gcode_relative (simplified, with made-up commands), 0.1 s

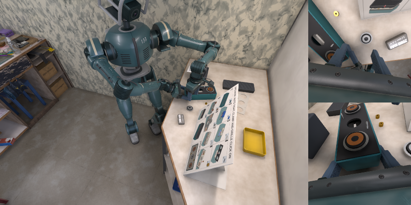R 330 267 17, 36 81 -46, 91 -41 0, 80. L 422 232 102, -1 0 -100, 37 -93 0, 59. Base. Camera 987 -227 830, -63 23 -74, 40 91 -6

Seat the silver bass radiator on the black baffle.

T1 G91 G1 X0.0 Y0.0 Z0.0 A0.0 B0.0 C0.0 S69.9
T2 G91 G1 X1.7 Y-3.7 Z-14.9 A0.3 B-0.2 C-4.2 S59.2
